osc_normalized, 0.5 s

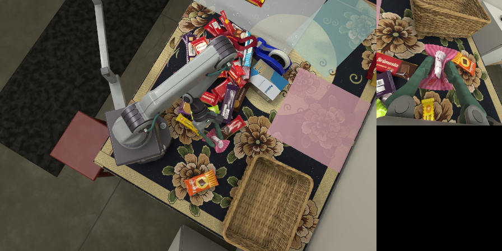R 284 -101 116, 26 -78 -56, -90 -40 14, 27. Camera 159 -140 1007, 4 14 -99, 96 -27 0

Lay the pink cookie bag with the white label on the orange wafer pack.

[-0.298, -0.485, -0.073, 0.042, -0.106, -0.561, 0.47]
